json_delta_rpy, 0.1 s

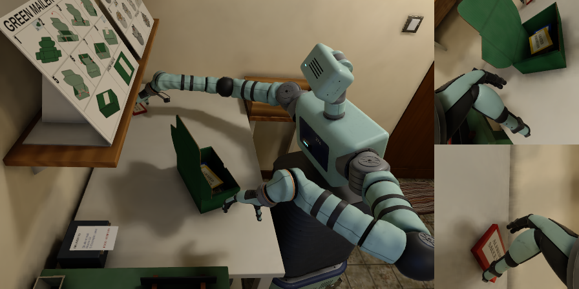R 710 -606 36, 16 -53 -83, 95 30 0, 81, tips 13 -11 103, 18 89 104, 4 90 105. L 487 183 132, 0 0 -100, -80 60 0, 81, tips 12 10 103, 17 -89 104, 3 -90 105. Base. Camera 776 648 824, -29 -72 -64, -95 31 8

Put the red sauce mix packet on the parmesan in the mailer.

{"right": {"position": {"x": -0.2, "y": -0.3, "z": -2.5}}}
